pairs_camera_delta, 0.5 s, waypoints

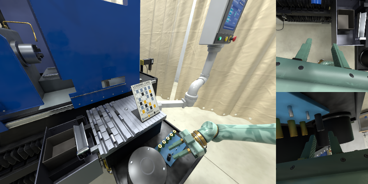R 171 293 448, -86 51 6, 22 46 -86, 32. L -413 135 95, -20 54 82, 92 -18 34, 50. Base. Head -23 29. Camera 543, 0 -88 -48

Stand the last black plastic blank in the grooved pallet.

R: position x=-2 y=+34 z=+18 rotation rx=-0.1 ry=-0.2 rz=+0.4 | L: position x=+0 y=+0 z=+0 | base forward=+0 left=+0 turn_left=+0.0
